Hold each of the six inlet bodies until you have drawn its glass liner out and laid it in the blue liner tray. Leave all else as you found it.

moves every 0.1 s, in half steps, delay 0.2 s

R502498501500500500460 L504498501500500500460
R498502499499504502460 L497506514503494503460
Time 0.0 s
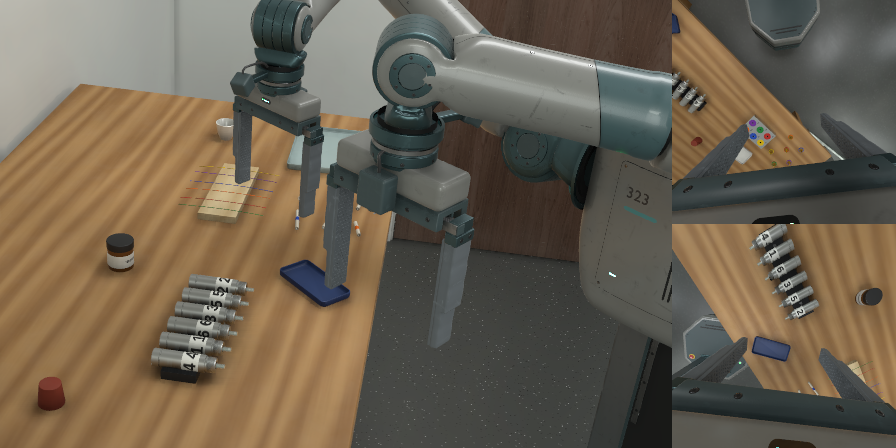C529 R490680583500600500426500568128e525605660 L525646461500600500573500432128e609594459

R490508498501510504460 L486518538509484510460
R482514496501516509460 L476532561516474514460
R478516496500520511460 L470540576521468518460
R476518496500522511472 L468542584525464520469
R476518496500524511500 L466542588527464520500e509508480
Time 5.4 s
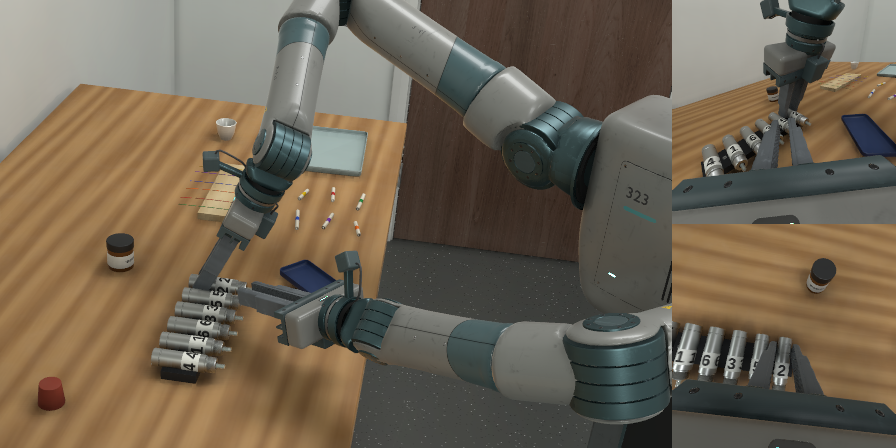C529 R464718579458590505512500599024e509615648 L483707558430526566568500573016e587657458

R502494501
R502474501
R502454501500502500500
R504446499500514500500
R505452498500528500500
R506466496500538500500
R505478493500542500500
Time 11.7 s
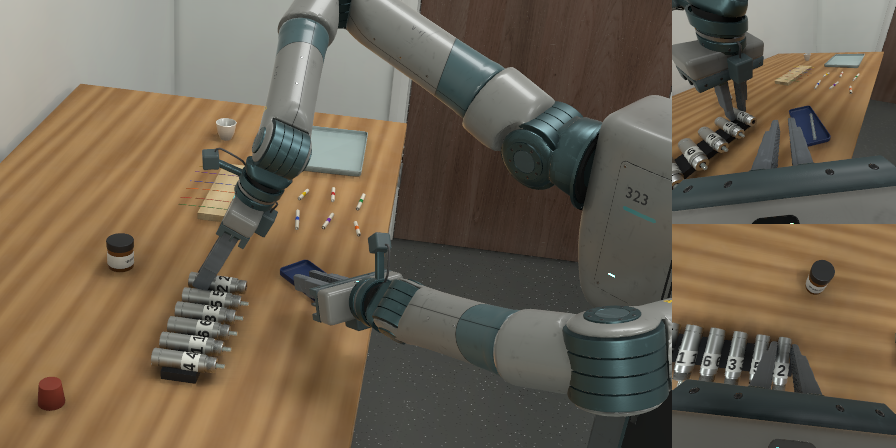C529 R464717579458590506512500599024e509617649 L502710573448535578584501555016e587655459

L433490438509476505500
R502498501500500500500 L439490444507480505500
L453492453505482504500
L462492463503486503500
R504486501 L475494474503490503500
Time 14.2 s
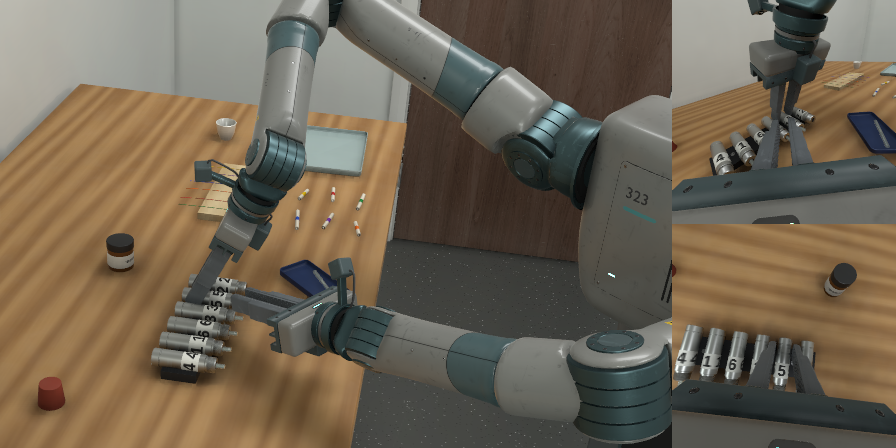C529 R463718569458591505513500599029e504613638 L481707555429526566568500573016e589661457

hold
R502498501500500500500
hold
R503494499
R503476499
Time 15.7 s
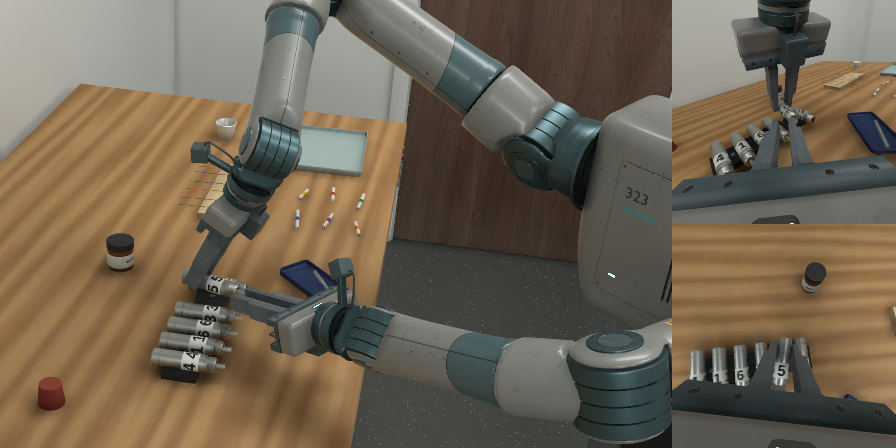C529 R463710570462591518544500590024e504605629 L481707555429526566568500573016e589661456

R507490505500542500500 L488496517
R505492504500530500500 L482496521
R506494502500516500500 L482496521
L489496513
hold
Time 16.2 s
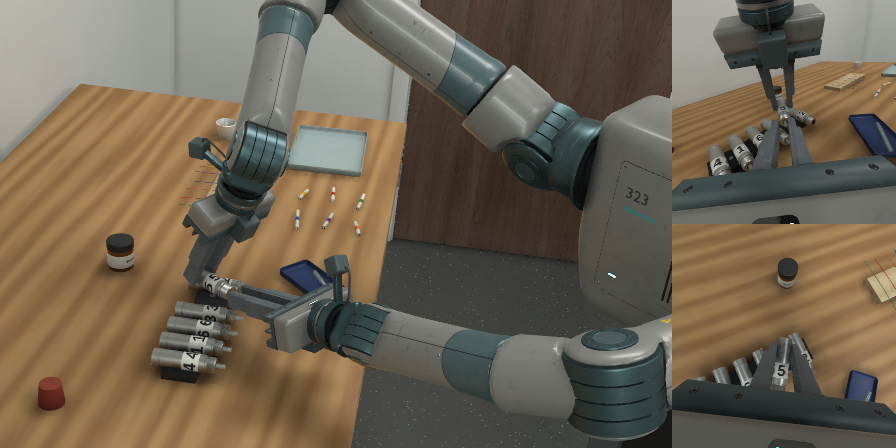C529 R464709571469591528567500574024e503603622 L479707557430526566568500573016e587662460

hold
hold
L502498501
hold
L502498501500500500484
hold
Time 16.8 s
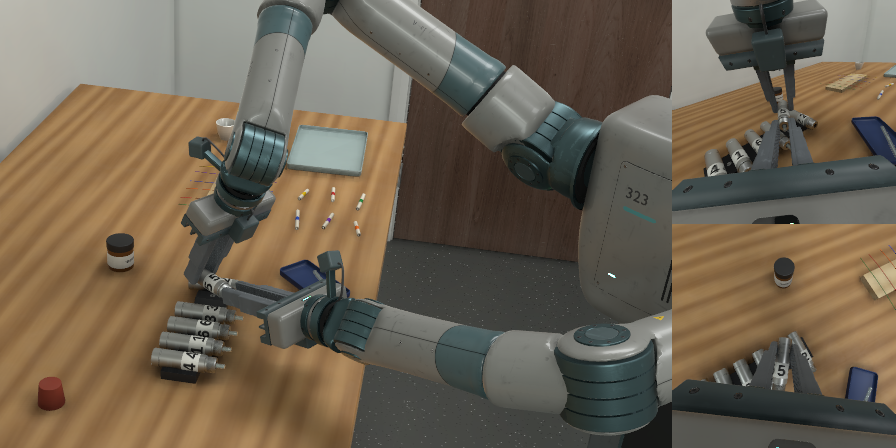C529 R464709571469591529568500573024e503603622 L477707558429526566568500573016e586662461

hold
hold
L508496495
L518496485
L533496474
L547496459
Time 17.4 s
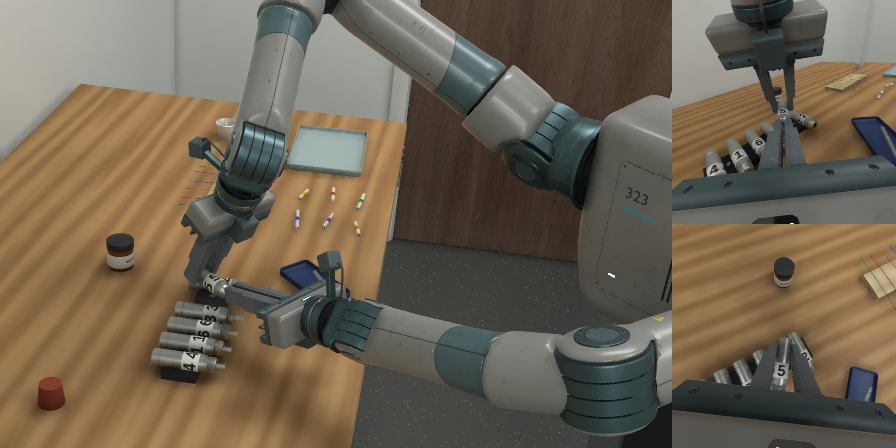C529 R464709571469591529568500573024e503603622 L478707558430526566568500573005e586662461

L560498447
L569498440
L571498438
L565496445
R502496501500494500500 L558500481498506499500
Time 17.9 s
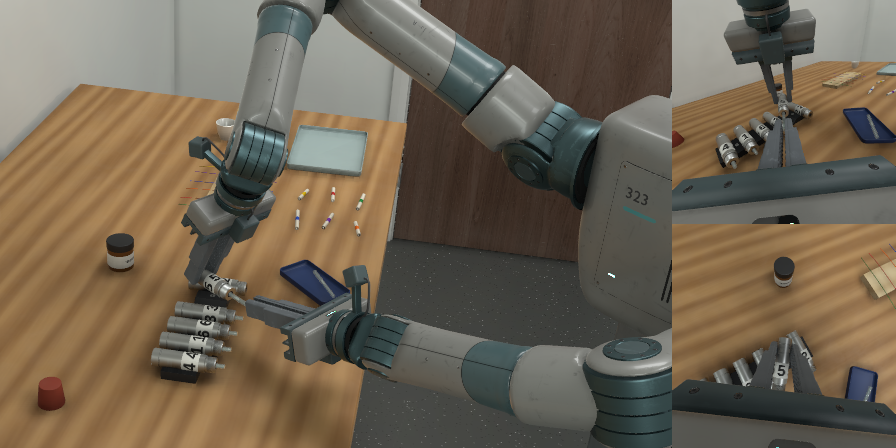C529 R464709571469591529568500573024e503603622 L489707548429526566568500573005e594658448

R501496498500480500500 L555504537495516496500
R499498497500468500500 L557508591491526495500
R499498497500460500500 L561510624490532492500
R501498496500456500500 L565510638490534492500
R502498494500456500500 L567510639488536491500
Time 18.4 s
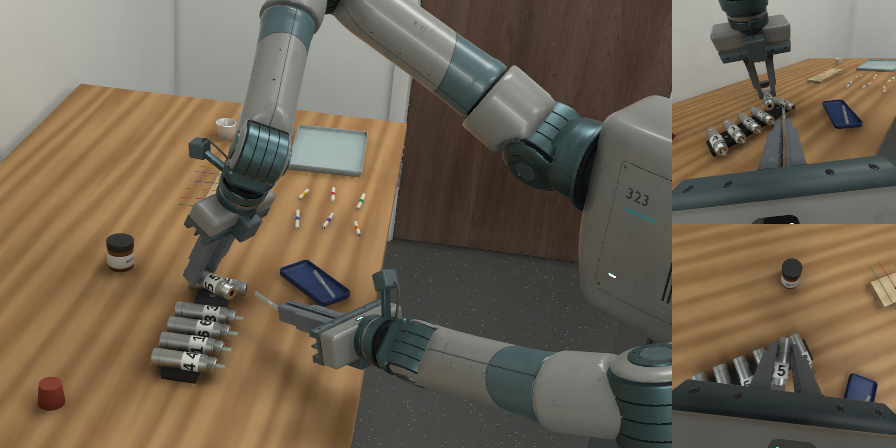C529 R463709570465591524556500583024e504604626 L500708555438530572576501565005e594655448

R502498494500456500500 L563512631490534492500
R500498494500458500500 L556518616489532494500
R502498494500458500500 L543528588493524495500
R502498494500456500500 L528534553495516496500
R502498494499464502500 L515532523
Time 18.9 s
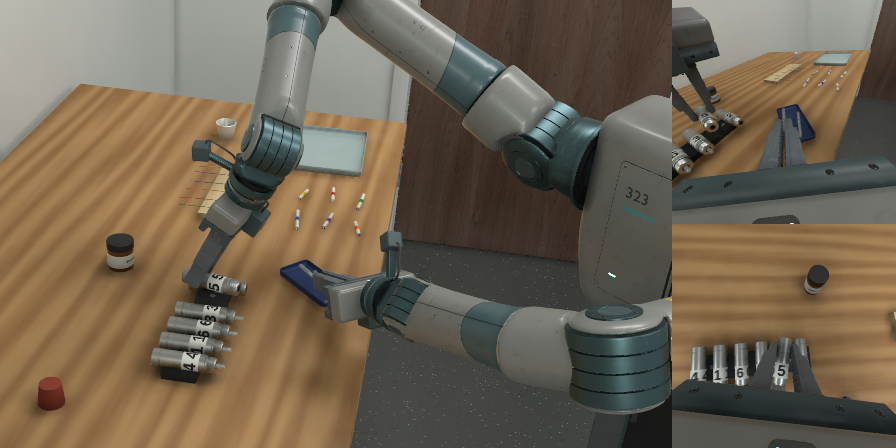C529 R463709569460591512528500596024e505607635 L512712581458539582589500546005e586655461

hold
R503496497500490500500 L504508501
hold
hold
hold
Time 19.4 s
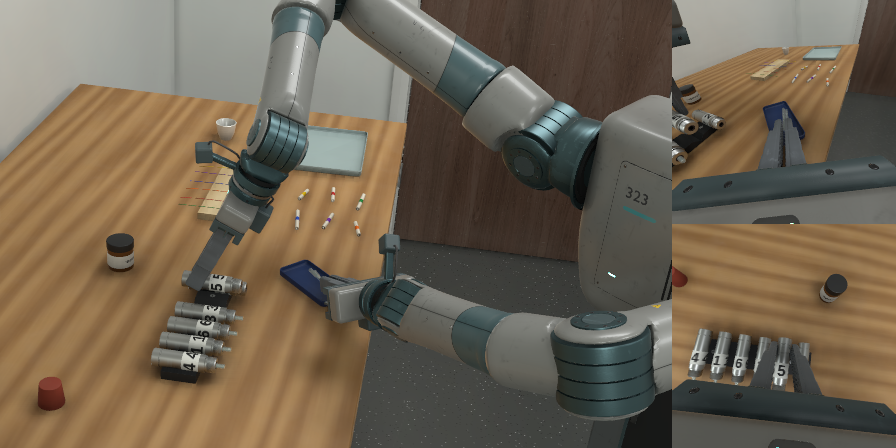C529 R463710569458591505512500599024e507610640 L513717584461540583590500543005e585659462

hold
L504498499500500500511
hold
hold
hold
R504502501 L499490497
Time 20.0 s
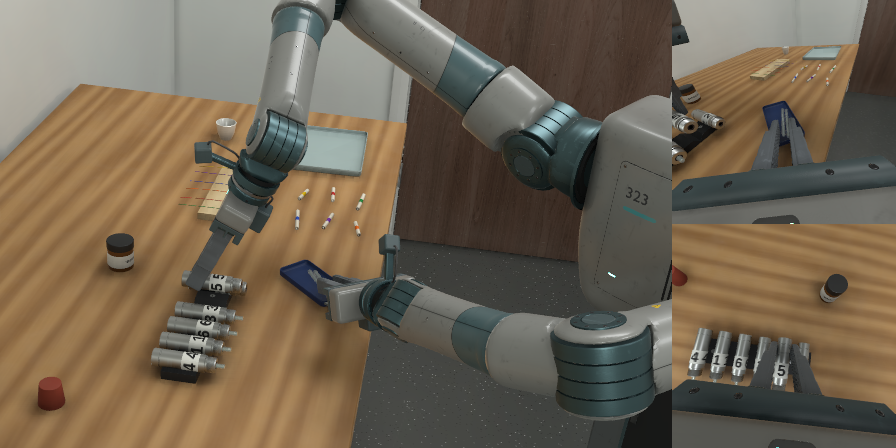C529 R463710569458591505512500599024e507610640 L513717584461540583590500543016e585659463

R504514501 L493478489501496503500
R504526501 L481466476503490503500
R502532501 L467460461505484504500
R502530501 L455462443507480505500
R503524499 L446472432508478507500
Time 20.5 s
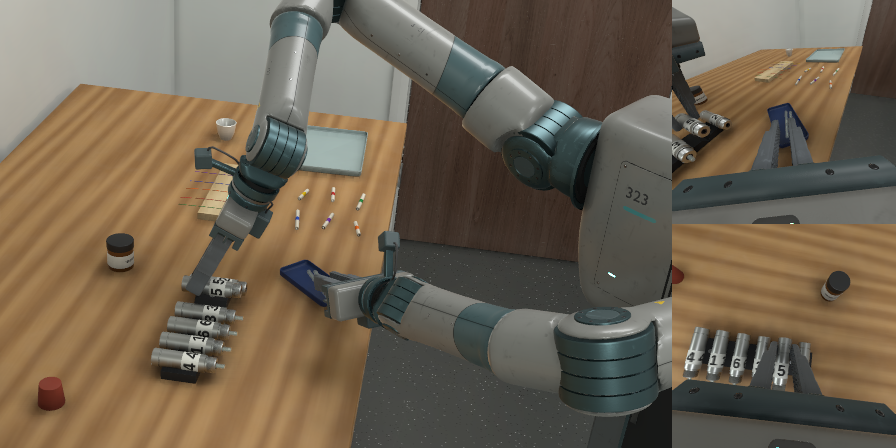C529 R463714569458591505512500599024e505612639 L511713581457538582589500547016e586656461

R504514499 L441480423508474507500
L439486423508474507500
R504500501500500500510 L439488423508474507500
R502500501500500500505 L440490425508476507500
L444490431507478505500
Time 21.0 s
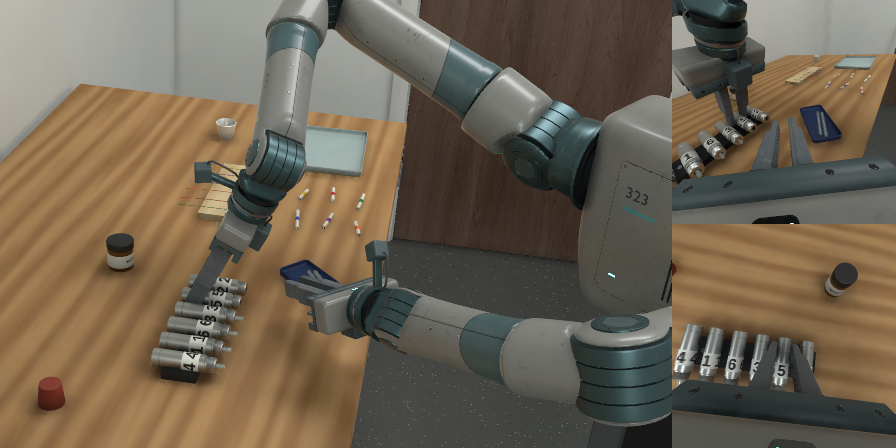C529 R463717569458591505512500599034e504614638 L498709566442532575579501561016e589656455

L452490438507480505500
L461490450505482504500
R504496501 L472492460505486504500
R504484501 L480494472503490503500
R504464501
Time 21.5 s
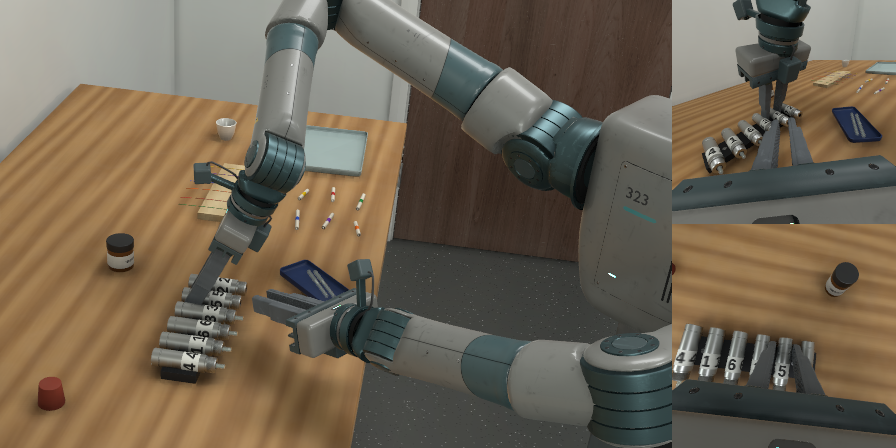C529 R463718569458591505512500599029e504614638 L488707553431527568570500571016e591659452

R500452487
R498456465
R496472447
R497490444
R499498455
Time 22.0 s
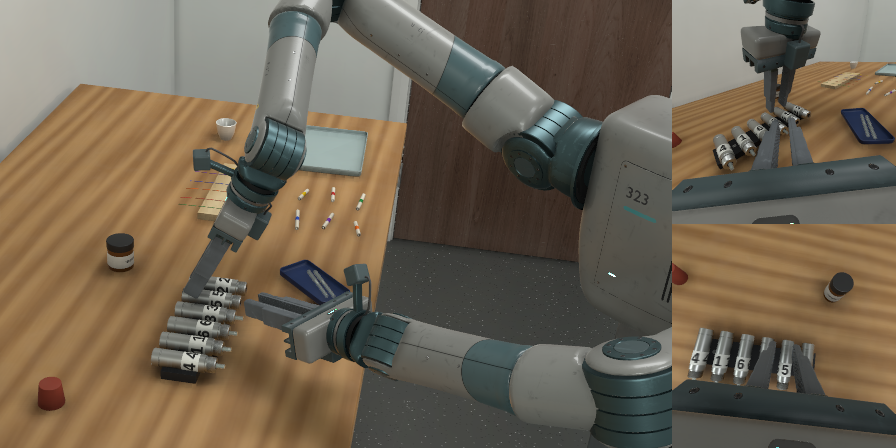C529 R462711565458591505512500599029e505609634 L486707551430526566568500573016e592660452

hold
R502498490
hold
hold
hold
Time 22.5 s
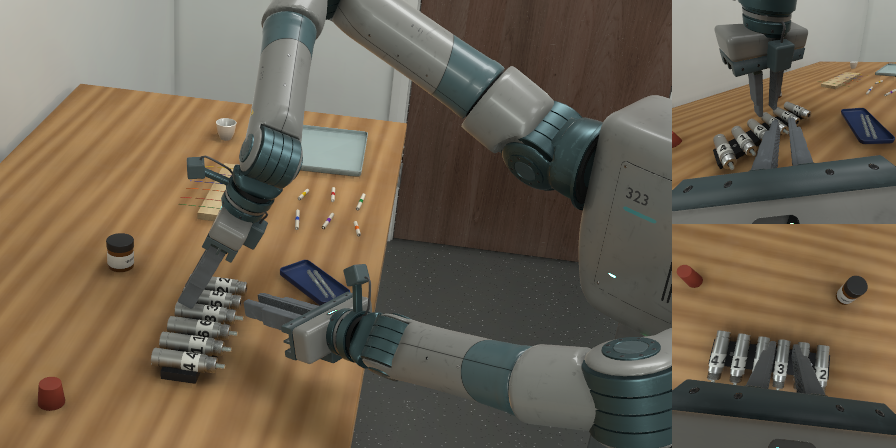C529 R461711559458591505512500599029e503607628 L486707551430526566568500573016e592659452

R502514501
R504530501
R504538501
R504532501
R502518501
hold
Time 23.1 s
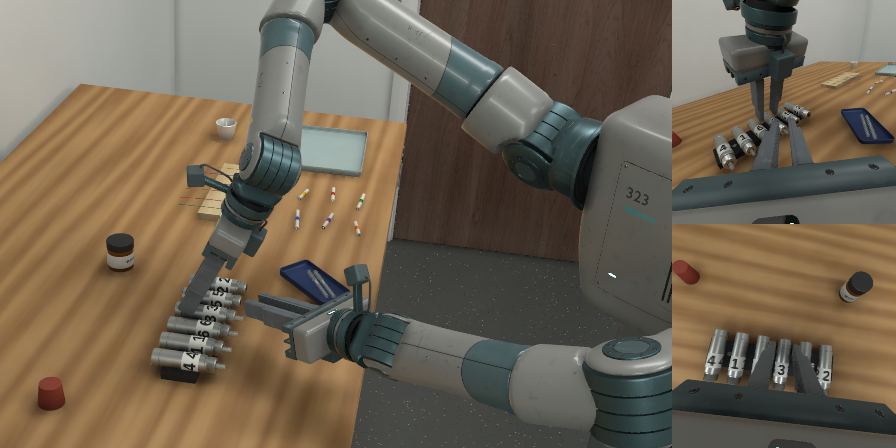C529 R461715559458591505512500599029e501609627 L486707551430526566568500573016e592659452

hold
R504498499499500502471
hold
hold
hold
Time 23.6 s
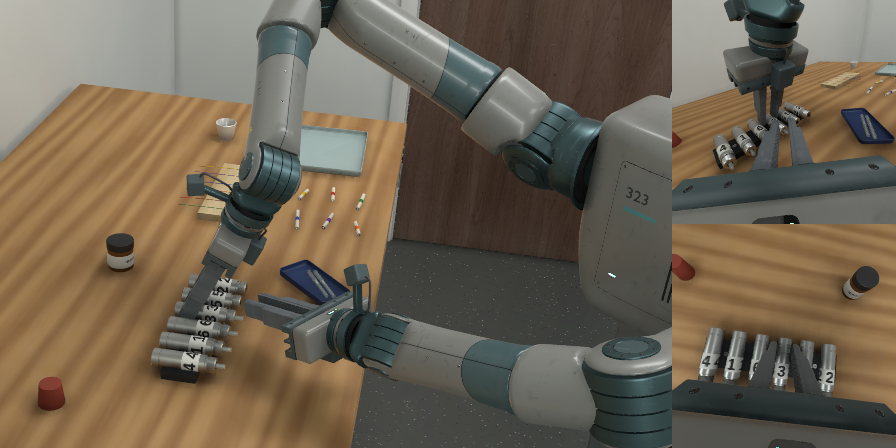C529 R461718559458591505512500599024e501610626 L486707551430526566568500573016e592659452

R502494501
R504476501
R504454501500502500500
R505444504500514500500
R508450507500526500500
R512464513500538500500
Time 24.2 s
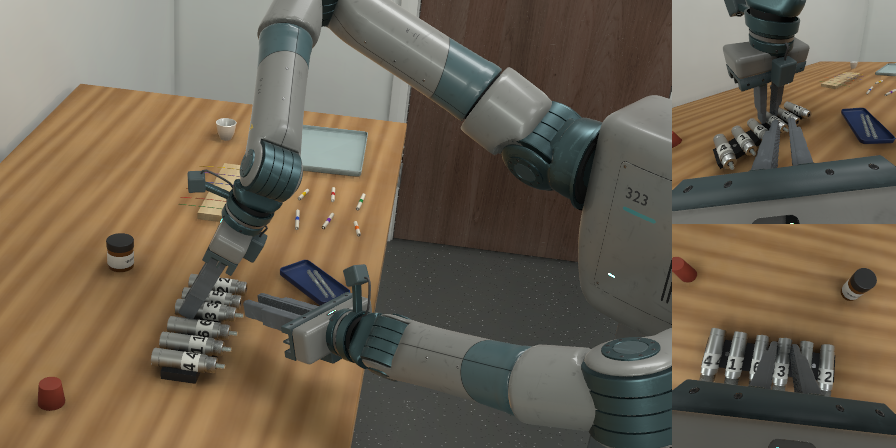C529 R461715559458591505512500599024e501609627 L486707551430526566568500573016e592659452

R515476516500542500500
R518484521500544500500
R522490523500544500500
R523494525500544500500
R523496523500544500500 L502496501
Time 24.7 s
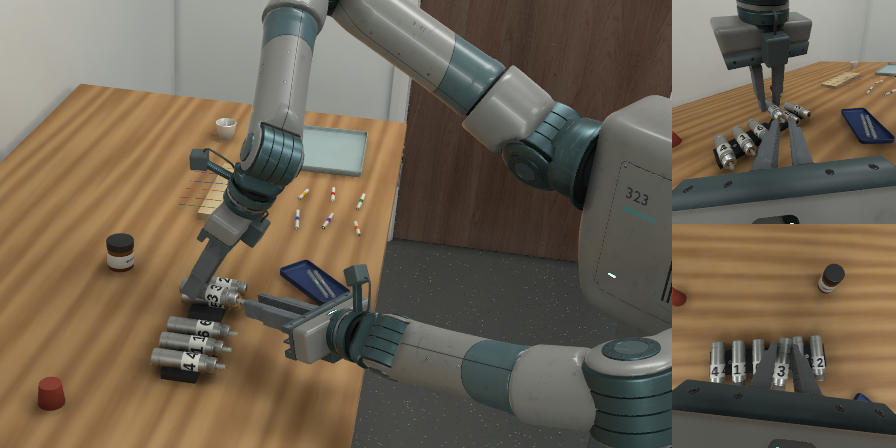C529 R464708562461591516539500592024e503603623 L486707551430526566568500573016e592659452

R523498523500544500500 L495496509
R524498521500542500500 L486496516
R517496517500530500500 L482496521
L482496521
L488496515
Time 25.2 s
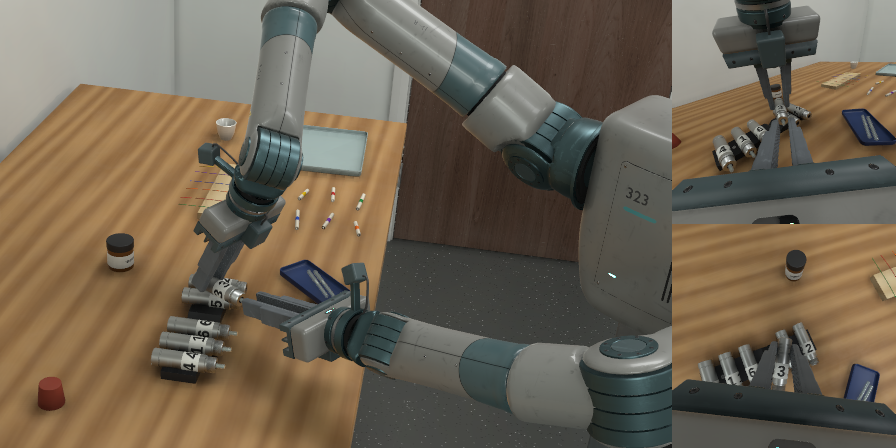C529 R468709567468591527565500576024e503601619 L485707553430526566569500573016e590660454

hold
hold
hold
L503498499500500500484
hold
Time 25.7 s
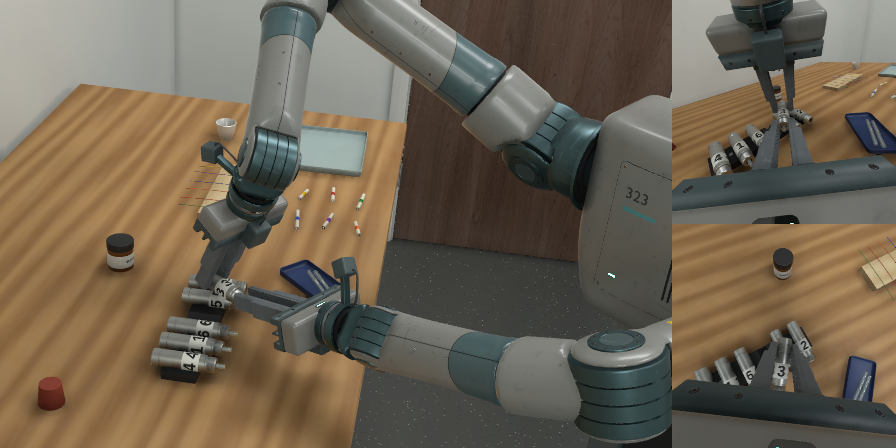C529 R469709568469591529568500573024e503601619 L482707555430526566568500573016e589660456

hold
R504496499
L504496499
L513496492
L524496481
L540496466
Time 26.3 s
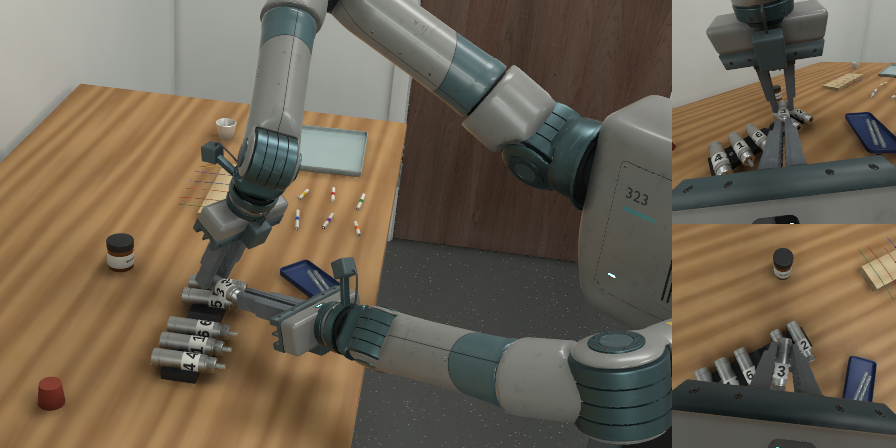C529 R469709568469591529568500573024e503601619 L482707555430526566569500573005e589660456

L553496453
L565498443
L569498438
L569498440
R500496500502498501500 L559496455498502499500
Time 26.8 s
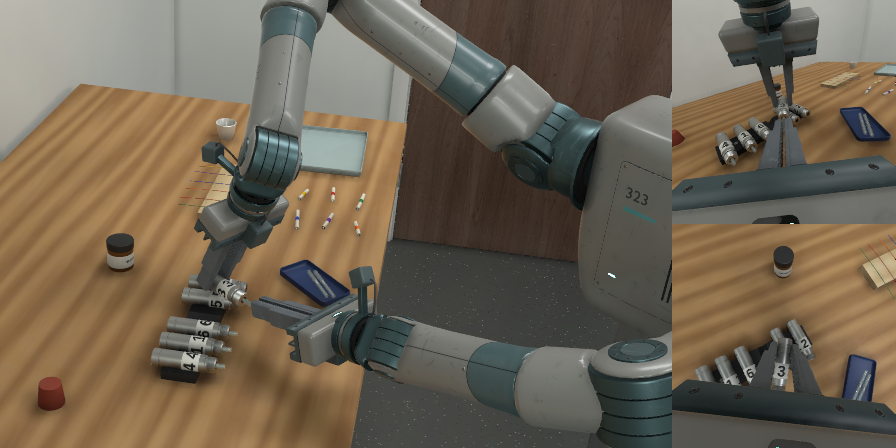C529 R469709567469591528568500573024e503601619 L491707547429525566568500573005e596658446

R498496495500488500500 L548500502496508499500
R493498489500476500500 L538504554495516496500
R490498486500468500500 L533508597493524495500
R488498485500466500500 L532510618491528495500
R489498483500464500500 L532508622489528494500
